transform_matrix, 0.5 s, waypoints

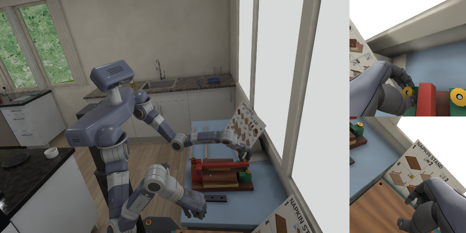R 414 -359 242, 0 0 -100, 99 17 0, 18, tips 15 24 125, 16 69 125, 7 44 74, -10 40 66, -22 39 59. L 671 117 97, 0 0 -100, -82 -57 -1, 14, tips 17 -36 124, 24 -63 125, 6 -67 125, -10 -41 57, -22 -41 52. Base. Camera 487 -846 887, -18 88 -43, 98 13 -13
right matrix: -0.172 0.985 -0.001 0.414 0.985 0.172 -0.002 -0.359 -0.002 -0.001 -1.000 0.242; gripper: 0.018; thumb: 0.015 0.024 0.125; index: 0.016 0.069 0.125; middle: 0.007 0.044 0.074; ring: -0.010 0.040 0.066; little: -0.022 0.039 0.059
left matrix: 0.569 -0.822 0.005 0.671 -0.822 -0.569 0.004 0.117 -0.001 -0.007 -1.000 0.097; gripper: 0.014; thumb: 0.017 -0.036 0.124; index: 0.024 -0.063 0.125; middle: 0.006 -0.067 0.125; ring: -0.010 -0.041 0.057; little: -0.022 -0.041 0.052
base: 0.000 0.000 0.000

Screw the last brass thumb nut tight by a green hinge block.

right matrix: -0.172 0.985 0.000 0.414 0.985 0.172 -0.003 -0.359 -0.003 -0.001 -1.000 0.242; thumb: 0.015 0.023 0.125; little: -0.021 0.039 0.059
left matrix: 0.419 -0.908 0.000 0.670 -0.908 -0.419 0.002 0.120 -0.002 0.000 -1.000 0.096; gripper: 0.000; thumb: 0.017 -0.059 0.114; index: 0.022 -0.053 0.122; middle: 0.006 -0.052 0.119; ring: -0.010 -0.042 0.056; little: -0.021 -0.041 0.051
